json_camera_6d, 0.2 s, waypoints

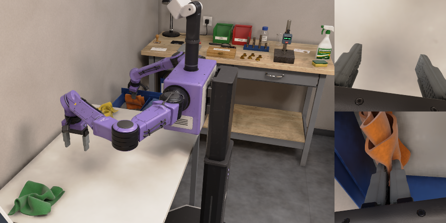R -229 -103 2488, -12 65 75, -29 70 -66, 8. L -388 145 1545, -2 89 46, -95 -15 26, 80. Base. Camera 1159, 2 -89 -46
{"right": {"position": [-0.229, -0.103, 2.488], "rotation": [0.950, 0.293, -0.108, -0.290, 0.697, -0.656], "gripper": 0.008}, "left": {"position": [-0.388, 0.145, 1.545], "rotation": [-0.299, 0.434, -0.850, -0.954, -0.150, 0.259], "gripper": 0.080}, "base": [0.000, 0.000, 0.000]}

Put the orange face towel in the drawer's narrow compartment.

{"right": {"position": [-0.238, -0.073, 2.477], "rotation": [0.956, 0.278, -0.095, -0.280, 0.764, -0.582], "gripper": 0.001}, "left": {"position": [-0.388, 0.146, 1.545], "rotation": [-0.299, 0.434, -0.850, -0.954, -0.150, 0.259], "gripper": 0.080}, "base": [0.000, 0.000, 0.000]}
